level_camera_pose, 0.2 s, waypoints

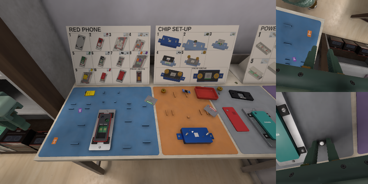R 632 436 169, -1 100 1, 100 1 -1, 22. L -378 332 157, 0 100 -1, -100 0 -2, 28. Base. Head 0 48. Camera 449, 0 74 67, 100 0 0
R658609292499600501600501499022 L406583289500600499400500498028 B500500500 E500500

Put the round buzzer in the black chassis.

R658609292499600501600501499012 L405583289
